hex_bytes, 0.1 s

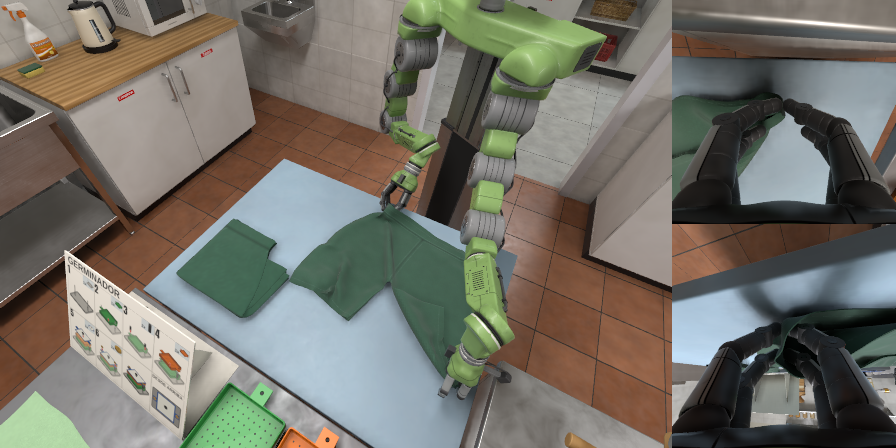R 197 912 826, -47 74 -48, 71 0 -70, 0, tips 18 -8 148, 18 6 148, -18 6 148, -18 -9 148. L 297 899 228, -4 99 -16, -51 -16 -85, 0, tips 18 5 144, 18 -10 144, -18 -30 147, -18 30 147. Base. Camera 1764, 0 77 64, 100 -1 0

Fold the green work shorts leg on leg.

800800800800800800FFF8008008008008008008008008008008008007FE7F984881A805803FFF800800800800800800800800800800800800800800800
